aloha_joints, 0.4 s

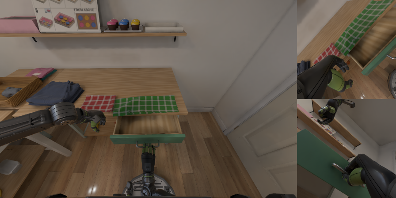R joints -4 5 -67 65 -121 -82 125, 330 21 774, 95 1 -30, 30 3 95, 0, tips 16 40 124, 20 51 126, 4 46 123, -12 49 121, -29 54 109. L joints 66 76 -80 133 56 -67 52, 372 267 938, -17 3 -98, -97 17 18, 32, tips 15 -24 125, 21 -71 126, 4 -71 125, -9 -33 67, -20 -34 63. Torso joints 460. Base. Head 0 46. Camera 105 4 1430, 69 0 -72, 0 -100 0
[1.155, 1.333, -1.393, 2.322, 0.974, -1.166, 0.916, 0.33, 0.015, -0.024, 0.125, 0.021, -0.071, 0.126, 0.004, -0.071, 0.125, -0.009, -0.033, 0.067, -0.020, -0.034, 0.063, -0.076, 0.081, -1.174, 1.141, -2.117, -1.425, 2.187, 0.00, 0.016, 0.040, 0.124, 0.020, 0.051, 0.126, 0.004, 0.046, 0.123, -0.012, 0.049, 0.121, -0.029, 0.054, 0.109, 0.460, 0.000, 0.000, 0.000, 0.001, 0.799]

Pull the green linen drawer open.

[1.155, 1.334, -1.393, 2.323, 0.973, -1.166, 0.916, 0.33, 0.015, -0.025, 0.125, 0.021, -0.072, 0.126, 0.004, -0.071, 0.126, -0.010, -0.033, 0.067, -0.018, -0.034, 0.062, -0.087, 0.084, -1.180, 1.145, -2.121, -1.436, 2.188, 0.00, 0.018, 0.060, 0.116, 0.020, 0.037, 0.120, 0.005, 0.044, 0.122, -0.012, 0.046, 0.120, -0.028, 0.049, 0.107, 0.460, -0.025, 0.000, 0.000, 0.002, 0.799]
